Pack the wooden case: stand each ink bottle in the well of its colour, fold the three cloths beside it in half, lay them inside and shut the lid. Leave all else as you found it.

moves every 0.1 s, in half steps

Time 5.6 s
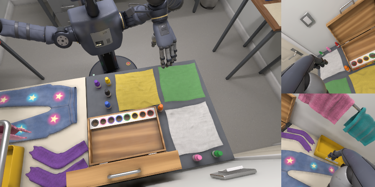C566 R336632337503600494497494400096t515488623i523606624m506606625r490540566l479539560e305642408 L515633353500600500463500593096t515512623i521394624m504394625r487393622l472396602e538630435

R465550524505504491500e471550525
R474552519505502491500e474552517
R484554516505500493500e478552512
R494556513505498493500e481554506
R503554510505496493500e484552500
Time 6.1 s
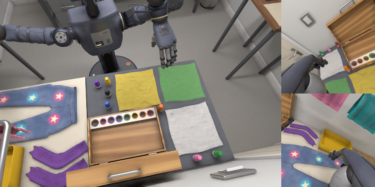C566 R332645341511599497496498400096t515488623i523606624m506606625r490540566l479539560e298657412 L515633353500600500463500593096t515512623i521394624m504394625r487393622l472396602e538630435

R511552509505492493500e489548493
R519548506505490495500e492548487
R528544505504490497500e496540479
R534540504504488498500e499536478
R538536505502486498500e501534474
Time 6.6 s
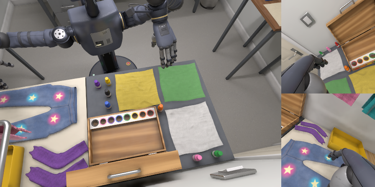C566 R338658343516599503505502400096t515488623i523606624m506606625r490540566l479539560e296669409 L515633353500600500463500593096t515512623i521394624m504394625r487393622l472396602e538630435

R542530505502486498500e504530470
R544526505500486500500e503526472
R544522505500486504500e506520470
R544518505500486504500e506516466
R543514507500486504500e508512471
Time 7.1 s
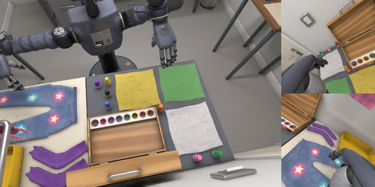C566 R351665345513599505519502402096t515488623i523606624m506606625r490540566l479539560e297676401 L515633353500600500463500593096t515512623i521394624m504394625r487393622l472396602e538630435

R541510509497486506500e507506473
R539510509497488506500e507502475
R537508509497488506500e507500477
R533506510497490508500e509500479
R529504512497490508500
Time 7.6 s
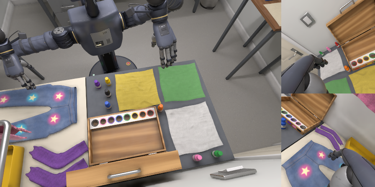C566 R360668347506600503530501405096t515488623i523606624m506606625r490540566l479539560e299677394 L515633353500600500463500593096t515512623i521394624m504394625r487393622l472396602e538630435

R525504509497492506500
R523504509495492505500
R519502508497494506500
R515500506498494504500e503496490
R512502503498496504500e500496496
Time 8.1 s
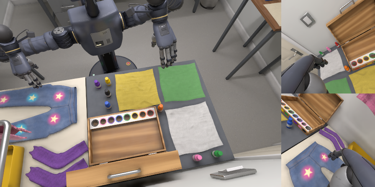C566 R365668349501600501536500407096t515488623i523606624m506606625r490540566l479539560e301676390 L516633353500600500463500593096t515512623i521394624m504394625r487393622l472396602e538630435

R507502505e500496498
R505500505500498502500e500498498
R504500502e500498498
Re500500498
hold
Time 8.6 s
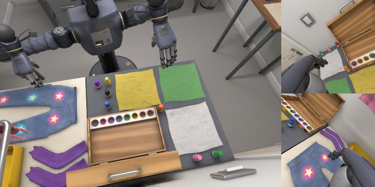C566 R366669350500600500537500407096t515488623i523606624m506606625r490540566l479539560e301675390 L515633353500600500463500593096t515512623i521394624m504394625r487393622l472396602e539630435

hold
R510500497t500502501i500497501m500498500
R523502495t500510501i500487501m500490500
R538504488t500511501i500486501m500488500
R552504484t500514501i501489500m500488500
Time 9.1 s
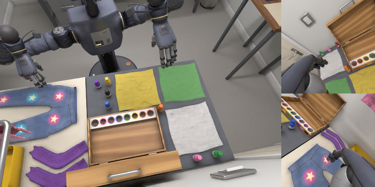C566 R372669348500600500537500407081t515498624i523592626m506596625r490540566l479539560e304675384 L515633353500600500463500593096t515512623i521394624m504394625r487393622l472396602e539630435

R565504482t500512500i501490500m500488500
R573506479t500512500i500489500m500488500
R577508477t500512500i500489500m500488500e552482440
R579506477t500504500i499500500m500499500l500500499e550472450
R579504477t500514499i500495500m500494499r500500498l500500498e550468456
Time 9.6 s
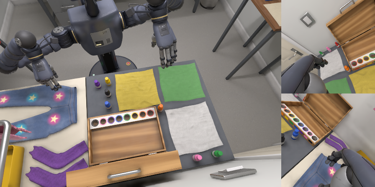C566 R393671342500600501537501407054t515513625i523581626m506583625r490540566l478539560e317671367 L515633353500600500463500593096t515512623i521394624m504394625r487393622l472396602e539630435

R579506477t500503500i500498500m500496500r500500499l501500500e551472458
R579508477t500505499i500495499m500495499l501500500e553472462
R579508477t500497500i500499499m500499500r500500501l500500501e557480461
R579506477e563486459
R579506477e565484463
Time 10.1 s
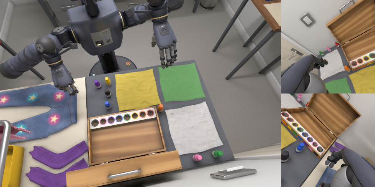C566 R412672336500600500537501407045t515517624i523577625m506578625r490540566l478539560e333664356 L515633353500600500463500593096t515512623i521394624m504394625r487393622l472396602e539630435

R579508477e567490466
R577508479t500499500e568492470
R575512479
R573516479
R567526480
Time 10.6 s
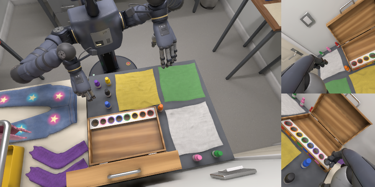C566 R435676329500600501537501407046t515516624i523577625m506578625r490540566l478539560e351662348 L516633353500600500463500593096t515512623i521394624m504394625r487393622l472396602e539630435

R559534479
R549538482
R540542485
R532540488
R525536491
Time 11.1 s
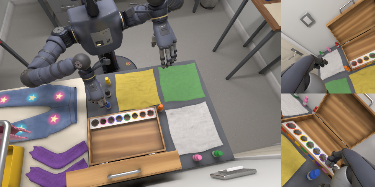C566 R447687325500600500537501407046t515516624i523577625m506578625r490540566l478539560e361666345 L516633353500600500463500593096t515512623i521394624m504394625r487393622l472396602e539630435

R515526494
R511516495
hold
hold
hold
hold
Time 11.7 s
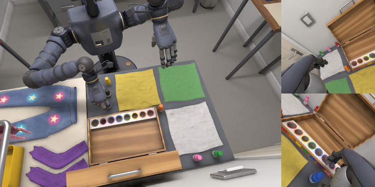C566 R449690324500600500537500407046t515516624i523577625m506578625r490540566l478539560e363668344 L516633353500600500463500593096t515512623i521394624m504394625r487393622l472396602e539630435

R500508500
R500518502
R502524502
R502528500e498506500
R502528500
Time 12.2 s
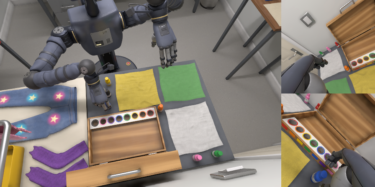C566 R449695324500600500537500407046t515516624i523577625m506578625r490540566l478539560e362670344 L515633353500600500463500593096t515512623i521394624m504394625r487393622l472396602e539630435

R502526502
R502522502
R502516500
R500508500
R500502500
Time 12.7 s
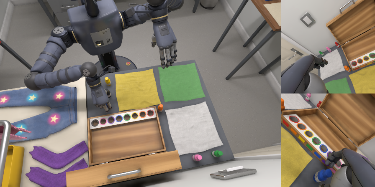C566 R449700324500600500537500407046t515516624i523577625m506578625r490540566l478539560e362672344 L516633353500600500463500593096t515512623i521394624m504394625r487393622l472396602e539629435

R500500500
hold
Rt500504500i500497500m500496500
Rt500505500i500496500
Rm500496500
Rt500504500i500496500m500496500
Rt500503500m500496500
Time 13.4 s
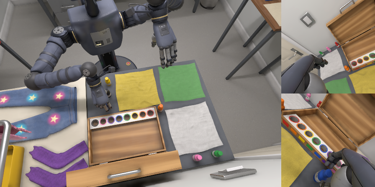C566 R449700324500600500537500407037t515521624i523573625m506573625r490540566l478539560e362673344 L516633353500600500463500593096t515512623i521394624m504394625r487393622l472396602e539629435

Rt500503500i500497500m500496500
Rt500504500i500497500m500496500
Rm500496500
Rt500504500i500497500m500496500
Rt500504500i500497500m500496500
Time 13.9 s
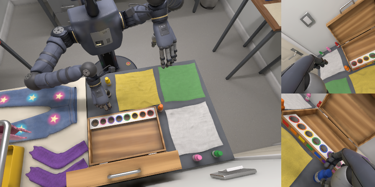C566 R449700324500600500537500407027t515526624i523568625m506566625r490540566l478539560e362673344 L516633353500600500463500593096t515512623i521394624m504394625r487393622l472396602e539629435

Rt500504500m500496500
Rt500504500i500497500m500496500
Rt500504500m500496500
Rt500504500i500497500m500496500
Rt499499500i500497501m500501500
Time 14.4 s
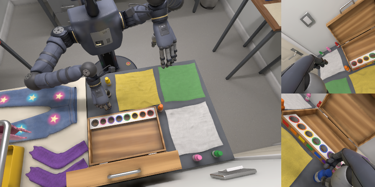C566 R449700324500600500537500407018t516530625i523564625m506562625r490540566l478539560e362673344 L515633353500600500463500593096t515512623i521394624m504394625r487393622l472396602e539629435

hold
Ri500496501
Ri500494500
Ri500493500
Ri500493499
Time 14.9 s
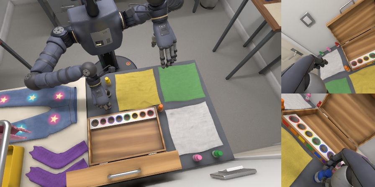C566 R449700324500600500537500407017t515529625i524558626m506563625r490540566l478539560e362673344 L516633353500600500463500593096t515512623i521394624m504394625r487393622l472396602e539629435

Rt501505499i500498499m500499500
Rt501510498i499497498m500497499r500500498l501500498
Ri499498499r500500497
Rt501507498i499496498m500497499l501500497
Rt501508498i499494498r500500497
